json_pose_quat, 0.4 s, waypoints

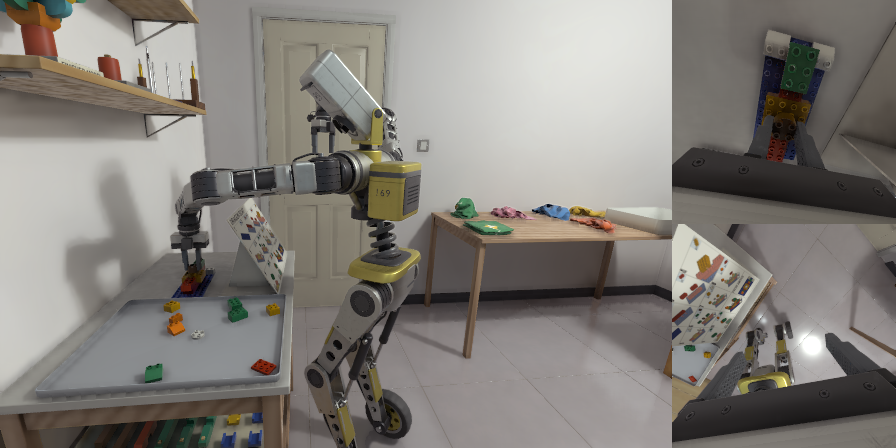R 345 -205 466, 0 0 -100, 0 -100 0, 110. L 536 315 73, 0 0 -100, -75 -66 0, 30. Base. Camera -447 936 503, 52 -82 -25, -84 -54 1
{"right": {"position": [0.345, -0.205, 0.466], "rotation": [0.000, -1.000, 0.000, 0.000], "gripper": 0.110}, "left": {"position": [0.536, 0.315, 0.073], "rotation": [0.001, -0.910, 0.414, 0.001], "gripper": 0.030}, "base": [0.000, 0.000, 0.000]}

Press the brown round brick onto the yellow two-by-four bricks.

{"left": {"position": [0.534, 0.315, 0.056], "gripper": 0.020}}
